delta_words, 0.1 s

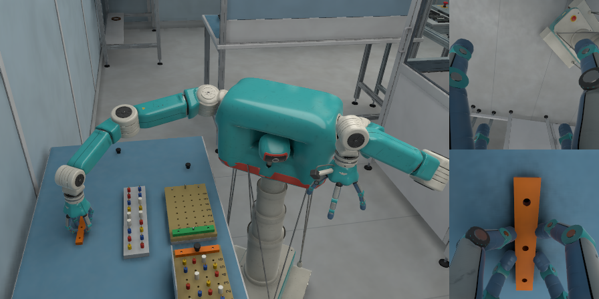R -454 1031 1024, 0 100 1, 81 1 -58, 30, tips 0 -19 123, 24 0 123, 0 24 123, -21 0 122. L 332 742 868, 0 100 0, -92 0 39, 126, tips 0 73 123, 73 0 123, 0 -73 123, -73 0 123. Base. Camera 1045, 2 56 83, 100 -4 0

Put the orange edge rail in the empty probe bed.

R up 1 close 15t500510496i487500495m500488495r511500495 L right 0 tipaway 0 B500500500
